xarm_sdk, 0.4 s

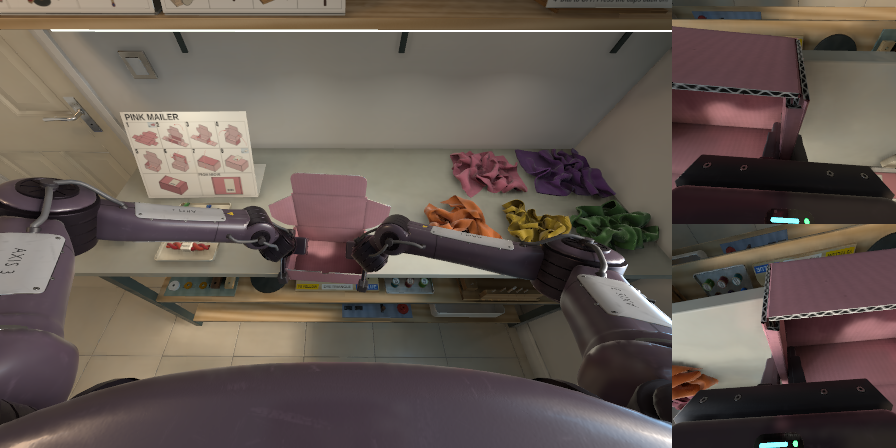R 500 -88 900, 53 -5 -84, 9 100 0, 9. L 522 131 884, 49 -4 -87, 8 100 0, 9. Base. Head 0 54. Camera 126 -1 1561, 58 0 -82, 0 -100 0
right.set_servo_cartesian([499.8, -87.9, 899.8, -179.8, 32.4, 175.0])
right.set_gripper_position(67)
left.set_servo_cartesian([522.4, 130.9, 884.2, -179.8, 29.6, 175.3])
left.set_gripper_position(69)
base.move(0.0, 0.0, 0.0)
head.move(0.0, 54.5)

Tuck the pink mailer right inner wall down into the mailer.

right.set_servo_cartesian([500.8, -88.4, 889.9, -179.8, 32.4, 174.0])
right.set_gripper_position(65)
left.set_servo_cartesian([520.7, 131.0, 874.8, -180.0, 32.0, 174.4])
left.set_gripper_position(0)
